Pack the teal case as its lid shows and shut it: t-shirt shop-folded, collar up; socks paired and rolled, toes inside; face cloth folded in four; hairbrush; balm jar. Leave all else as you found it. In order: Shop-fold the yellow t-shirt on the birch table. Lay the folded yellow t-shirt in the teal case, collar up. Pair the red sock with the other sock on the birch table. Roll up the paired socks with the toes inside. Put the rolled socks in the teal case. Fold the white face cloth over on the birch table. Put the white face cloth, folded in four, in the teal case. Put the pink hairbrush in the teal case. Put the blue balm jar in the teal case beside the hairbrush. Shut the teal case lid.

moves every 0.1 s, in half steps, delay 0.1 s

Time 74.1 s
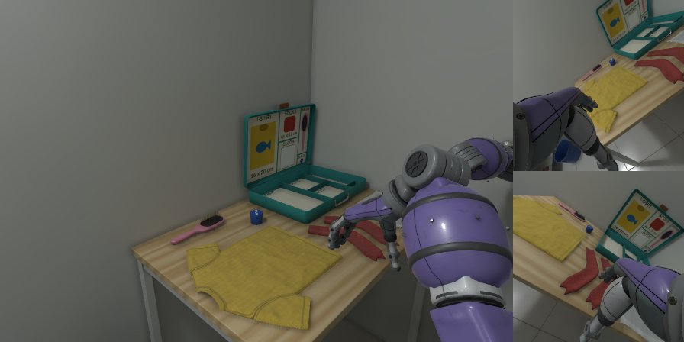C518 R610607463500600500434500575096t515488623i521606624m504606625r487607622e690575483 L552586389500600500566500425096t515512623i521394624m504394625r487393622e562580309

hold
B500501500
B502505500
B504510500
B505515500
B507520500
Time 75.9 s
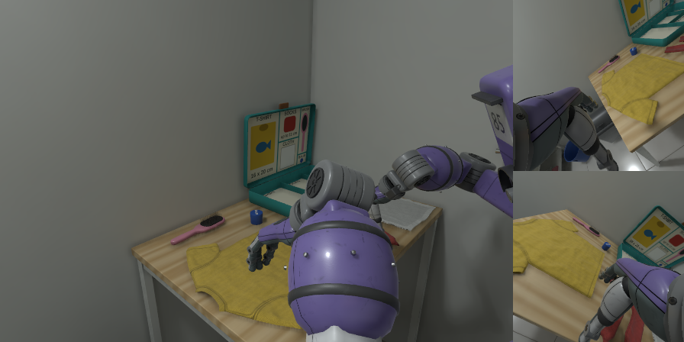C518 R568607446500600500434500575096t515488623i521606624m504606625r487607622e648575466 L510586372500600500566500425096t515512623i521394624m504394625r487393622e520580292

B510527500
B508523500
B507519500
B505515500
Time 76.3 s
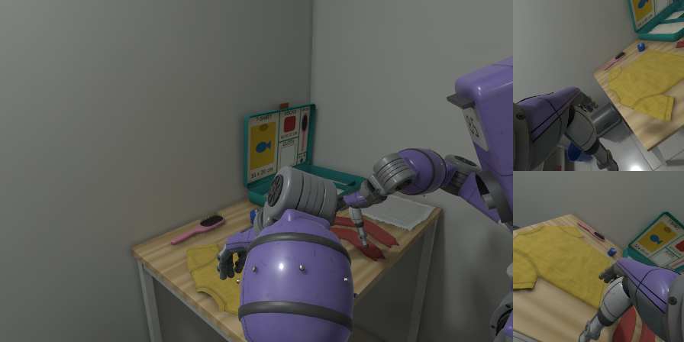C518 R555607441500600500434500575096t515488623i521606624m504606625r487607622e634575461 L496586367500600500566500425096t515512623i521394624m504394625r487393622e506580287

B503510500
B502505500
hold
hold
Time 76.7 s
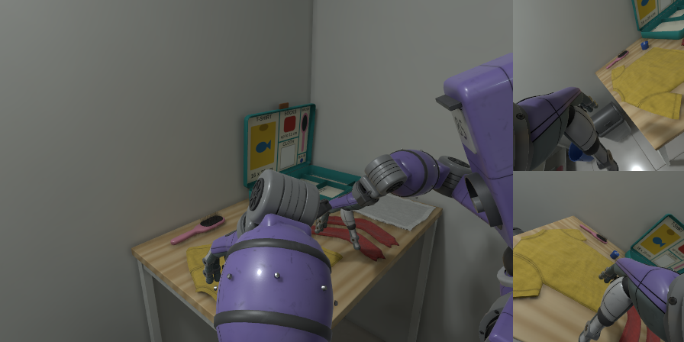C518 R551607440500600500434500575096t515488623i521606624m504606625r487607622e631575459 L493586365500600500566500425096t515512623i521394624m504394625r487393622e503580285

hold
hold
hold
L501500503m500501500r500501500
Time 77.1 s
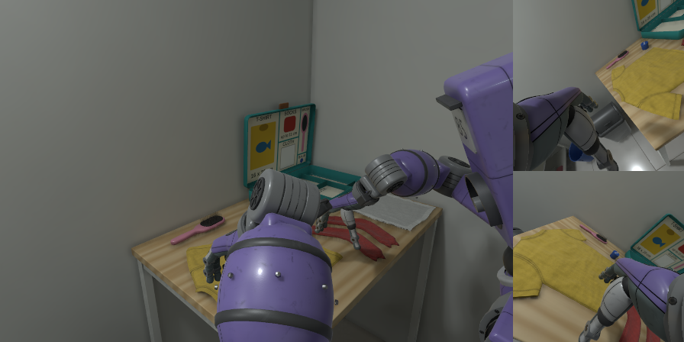C518 R551607440500600500434500575096t515488623i521606624m504606625r487607622e631575459 L493586366500600500566500425096t515512623i521394624m504394625r487393622e503580285

R503500508500494500500t500503501i500499501m500499500r500498500 L508504511t500497501i500502501r500502500
R505500516500488500500t500509503i500495502m500497501r500496500 L514506521t500490503i500505502m500503501r500504500
R505502521500486500500t500501500i500497501m500499500 L518508527t500499500i500501500m500501500
R505502521500486500500t500510502i500491502m500495500r500496500 L517512529t500490502i500506502m500505500r500504500
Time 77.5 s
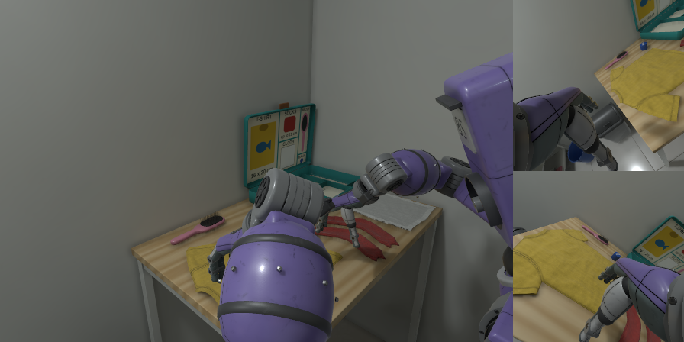C518 R552607443500600500429500570095t515494625i521602625m504604626r488603622e635576460 L496587369500600500566500425094t515506625i521399626m504396626r488397622e502580289

R505504521500484500500t500500499i500498500m500499500r500498500 L517514529t500500499i500499500m500501500r500502500
R506506523500484500500t500502500i500497500m500496500r500496500 L521516530t500498500i500500499m500504500r500504500
R506508523500482500500i500500499m500496500 L521520530i500500499m500504500
R504508522500480500500t500503500i500497500r500495500 L521522530t500497500i500503499r500505500
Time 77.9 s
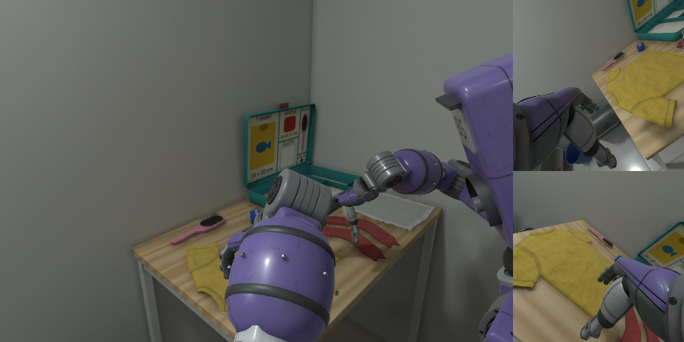C518 R553608447500600500422500562088t515496625i521597626m504601626r488599622e639578461 L499590375500600500566500425088t515504625i521402627m504400626r488401622e500580293

R505510521500480500500t500504500i500497500m500496500r500496500 L522526531i500502499m500504500r500504500
R507512521499480502500t500504500i500496500m500496500r500495500 L524530532t500496500i500497499m500501500r500502500
R508514524499480502500t500504500m500496500r500496500 L526534533t500483501i500503501m500506500r500502500
R507516526500478500500t500504500i500497500m500496500r500495500 L523536534t500497500i500503500m500504500r500505500
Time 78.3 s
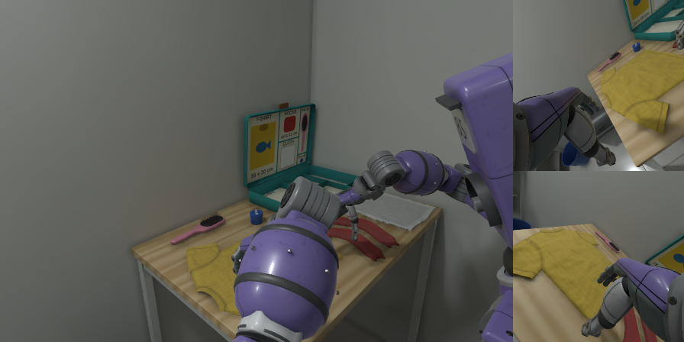C518 R554610451500600500413500549079t515500625i521593626m504595626r488594622e645581462 L504596381500600500566500425081t515499625i521403626m504403626r488405622e498581298

R504518522500478500500t500504500i500497500m500495500r500495500 L523538534t500499499i500508499m500505500r500505500
R505520521500478500500t500504500i500497500m500495500r500495500 L524540532t500502499i500506499m500505500r500505500e493508528
R505522521500476500500t500504500i500497500m500495500r500496500 L523544530t500498499i500507499m500505500r500505500e495506524
R505522521500478500500t500504500i500497500m500495500r500495500 L522542527t500496500i500503500m500505500r500505500
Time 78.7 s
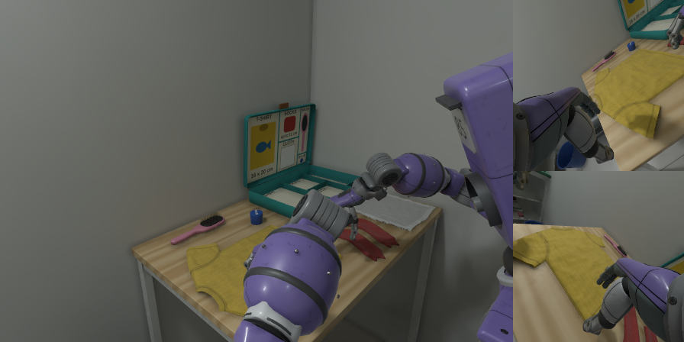C518 R556614456500600500406500534069t515505625i521589626m504590626r488587622e650585462 L509604389500600500566500425068t515494624i521412626m504411626r488411621e497583305

R504522518500478500500t500504500i500497500m500495500r500495500e516508499 L522542527t500496500i500504500m500505500r500505500
R505520516500480500500t500504500i500494500m500495500r500495500 L521542526t500495500i500505500m500505500r500505500
R505522516500482500500t500503500i500497500m500495500r500496500 L520544523t500496500m500505500r500505500
R504524513500486500500t500504500i500495500m500495500r500495500 L519540521t500496500i500505500m500505500r500505500
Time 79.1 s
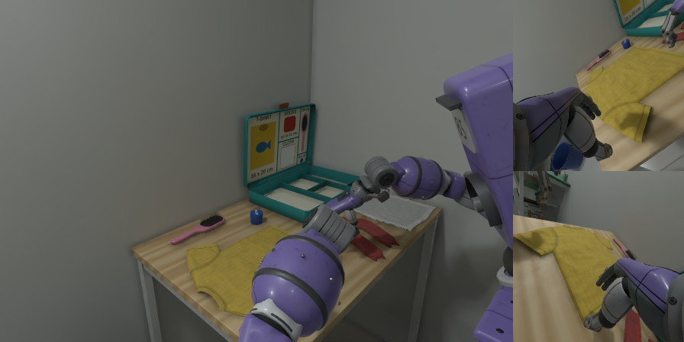C518 R557620460500600500401500517058t515510625i521583626m504582626r488581622e654588461 L514615395500600500566500425055t515488624i521419626m504418626r488418621e496586312

R504528511500490500500t500504500i500496500m500495500 L517544520t500496500i500504500m500505500
R504532511500492500500t500504500i500496500m500494500r500496500 L516546517t500494500m500502500r500504500
R502534510500494500500t500504500i500495500 L514546516t501482498i500510499m500505499
R503534508500494500500t500504500i500495500m500495500r500496500 L513544513t500497500i500504500m500504500r500503500
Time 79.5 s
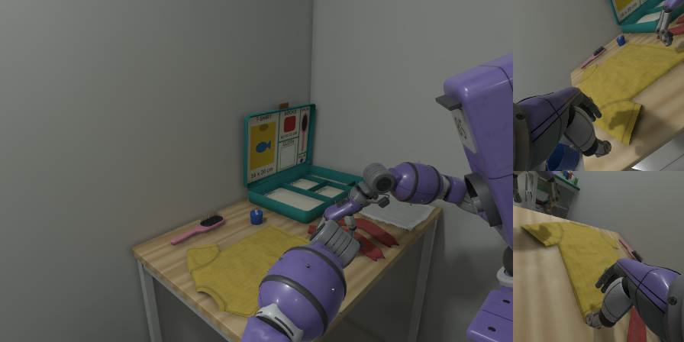C518 R558626463500600500401500510047t515515625i521578626m504575626r488576622e655591461 L518624399500600500566500425040t516479624i521425625m504423625r488423622e495591316

R503534508500494500500t500504500i500494500 L512546513t500497500i500503500m500504500
R503532508500494500500t500505500 L510542512t499505501i500498500m500501500
R500520504t500507499i500495499m500498499 L507526508
Rt500502500i500499500m500500499
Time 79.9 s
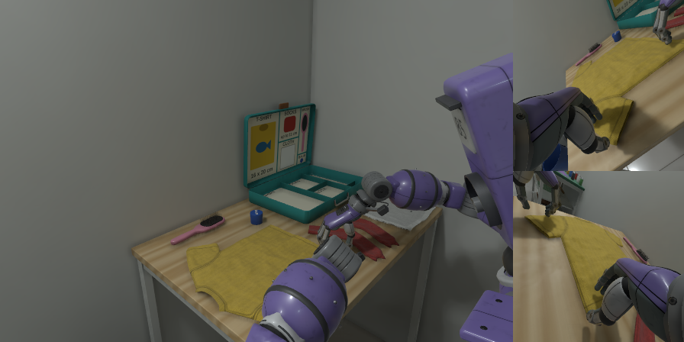C518 R558633464500600500400500507036t515521624i521572625m504572625r488573622e656594461 L520633401500600500566500425038t515479625i521427625m504426625r488425622e496595319

Rm500501500
Lt500501500
hold
R500504500 L500504500
R498510499 L499508502
R498514499 L501512503
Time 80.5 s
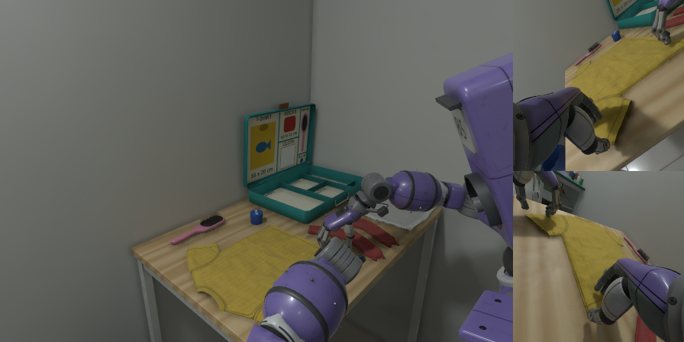C518 R558633464500600500400500507036t515521625i521572626m504573625r488573622e656594461 L520633401500600500566500425039t515480625i521426625m504426625r488425622e496595319

R497514501 L501514503
R499512502 L501514503
R499512502 L499512502
L499508502
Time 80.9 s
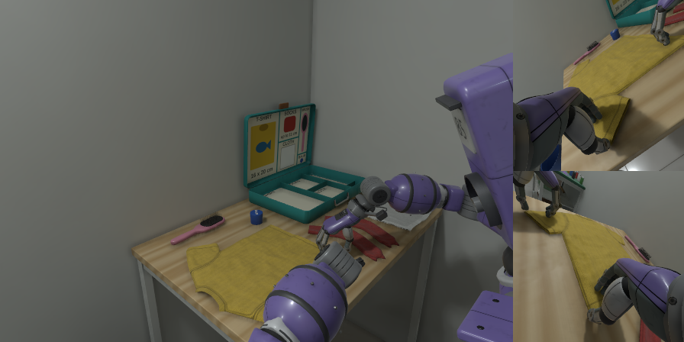C518 R558636464500600500400500507036t515521625i521572626m504573625r488573622e655595461 L521636402500600500566500425039t515480625i521426625m504426625r488425622e496597320

hold
hold
R500504500 L500502500
R500506500 L500504500e499494497
L500504500
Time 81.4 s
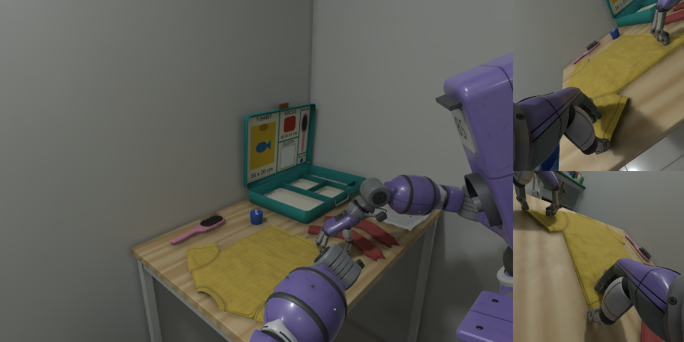C518 R558637464500600500400500507036t515521625i521572626m504573625r488573622e656596461 L520637402500600500566500425039t515480625i521426625m504426625r488425622e496597320

Ri500501500 L500504500
Lm499500501
Li501499501
hold
Rt500502500i500499500m500498500r500498500 Lt500498500i500502500m500502500r500503500
R498504499t500507499i500496499r500494500 Lt500493499i500504499r500507500
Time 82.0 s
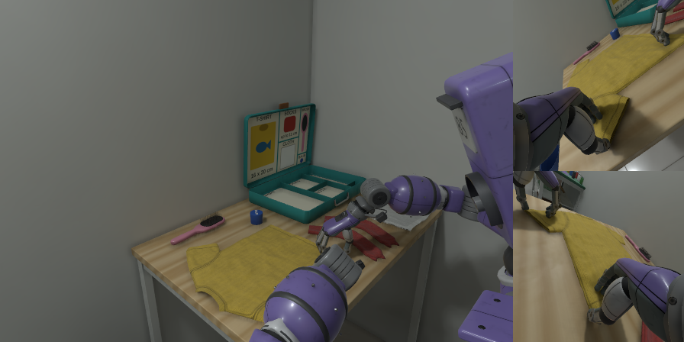C518 R558637464500600500400500507036t515521625i521572626m504572625r488572622e656596461 L520637402500600500566501425038t515480625i521427626m504427625r488426622e496597320

R497504501t501514497i500492498m500496499 L499504502t501485497i500508498m500504499r500507500
R497504501t502524493i500486497m500493498r500495500 L496504503t502476493i500513497m500507498
R496504500t503529488i499482495m500491497 L496504503t503471489i499517495m501510497r500503500
Rt503523490i499485495m500492498r500497500 L496502503t503477490i499515495m501510497r500504500
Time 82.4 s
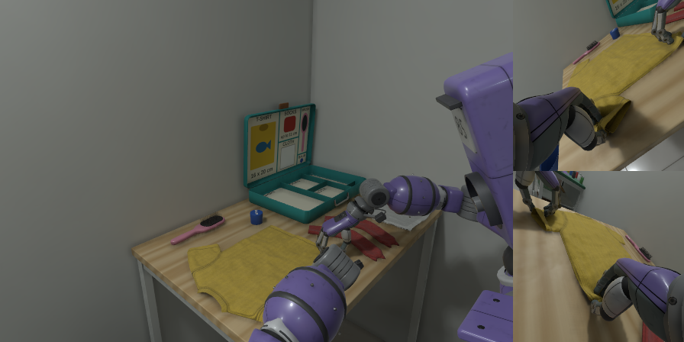C518 R557637464500600500400500507001t517545618i521559623m504564623r488566622e655596461 L520637402500600500566500425002t517455618i521440622m504435623r488433622e496597320

R497500501t502514494i500489496m500494499r500496500 L498500504t502486494i500511497m500508499r500505500
R497500501m500495500r500496500 L498500504t502488495r500504500
R496500500t502515493i500486495m500495499r500496500 L496500503t502486494i500513496m500504500r500504500
R496500500t501514494m500495499r500496500 L496500503t501487494i499513496m500504499r500504500
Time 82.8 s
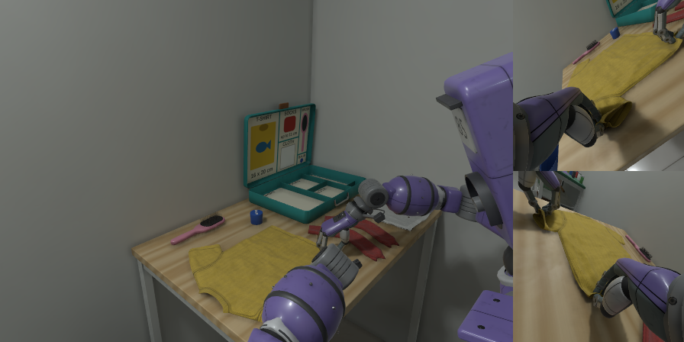C518 R556637464500600500400500507000t517547618i521560623m504559623r488561622e654596461 L519637403500600500566500425000t517453619i521440623m504442623r488438622e496597320

R496502500t502516493i499484495m500494499r500496500 L496502503t501485493i499514495m500505499r500504500
R496502500t502516492i499483494 L498502504i499515495r500503500
R496502500t502518490i499481493m500494497r500497500 L498502504t502483492i499516495m500505499r500502500
R496502500t502520489i498480492m500493497 L496502504t502480490i499518493m500506498r500502500
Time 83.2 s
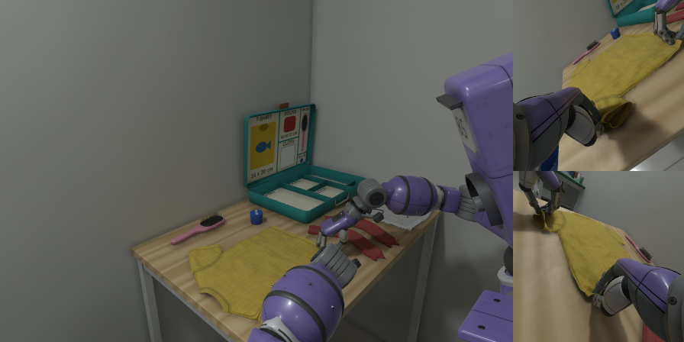C518 R555637464500600500400500507000t517547619i522559624m504557623r488557622e653596461 L519637404500600500566500425000t517454619i521441624m504444623r488443622e496597320

R496502500t502520490r500498500 Lt502478489i499519493r500502500
Rm501495498 Lt502479490m501506498r500503500
Rt503518491i501481493r500498500 L499504502t502481491i499518493m501505498
Rt504520490i501480492m501494498 L499504502t502479489i499520492m501506498r500502500
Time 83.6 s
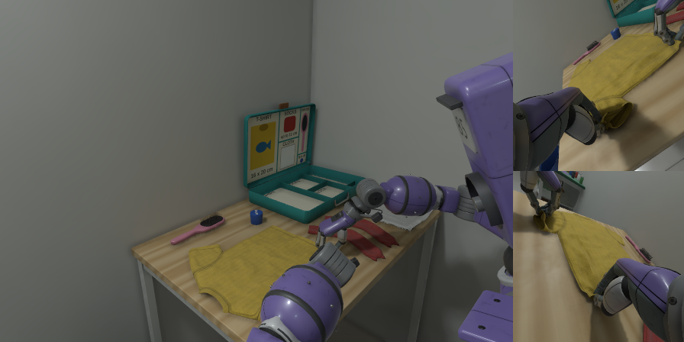C518 R555637464500600500400500507000t516547620i520559625m504556623r488555622e653596461 L518637404500600500566500425000t517454620i522441625m504445623r488446622e496597320

Rt503522488i500478491 Lt502476487i498521491m500507497r500502500
Rt503523487m500493497r500499500 Lt502475486i497521491m500507497
Rt504524487i500477491m500493497 Li497522491m500507497
Ri501477490r500499500
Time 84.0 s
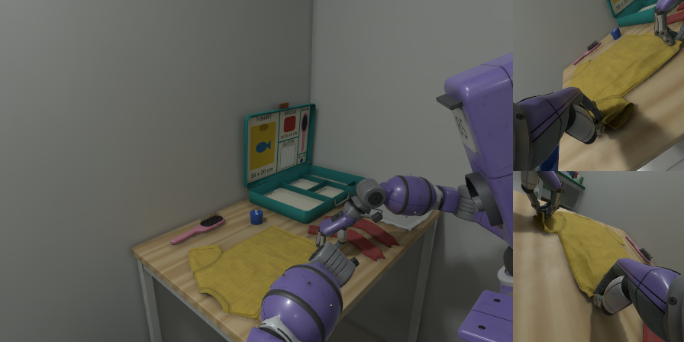C518 R555637464500600500400500507000t516547620i520559625m504555623r488554622e653596461 L518637404500600500566500425000t518452620i526442625m504447623r488447622e496597321

Rm501492497r500499500 Lt502476486m501507497r500501500
Rt503525486i499476490r500498500 Li499523490
Li501524490
Lt504476486
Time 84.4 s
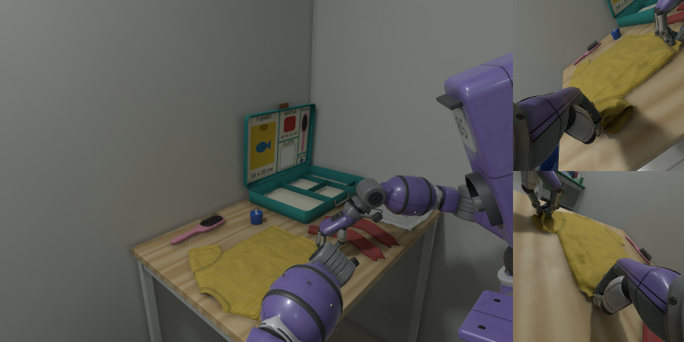C518 R555637464500600500400500507000t517547621i522558626m504554624r488552622e653596461 L518637404500600500566500425000t516452620i522441626m505445625r488448622e496597321

Rt503526485m500492496r500499500 Lm500509495
Lt504475486
Lr500501500
Ri496476489
hold
Rr500499500
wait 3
R500498500496500498500 L497494501498500499500
